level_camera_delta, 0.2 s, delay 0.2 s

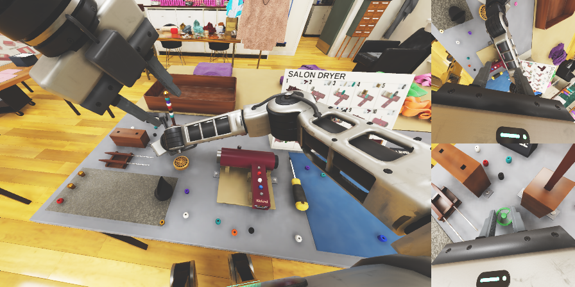R -211 435 394, -49 71 51, 72 0 69, 30. L -87 128 207, 33 86 39, 52 -51 69, 50. Base. Head -8 47. Camera 457, 0 73 68, 100 0 0

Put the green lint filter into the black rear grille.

R500501500500500500470 L500500500500500500500 B500500500
